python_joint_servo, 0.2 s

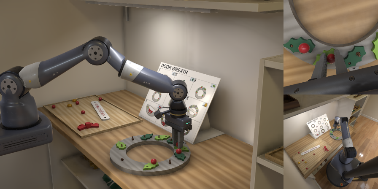R joints 39 74 38 0 68 -41, 563 -403 841, 0 0 -100, -4 100 0, 19. Torso joints 538. Base. Camera -244 -1414 1460, 51 80 -30, 84 -54 -3
arm.servo_j([0.675, 1.300, 0.656, -0.004, 1.184, -0.710])
arm.gripper.move(0.019)
torso.move(0.538)
base.move(0.000, 0.000, 0.000)

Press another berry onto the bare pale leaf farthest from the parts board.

arm.gripper.move(0.030)
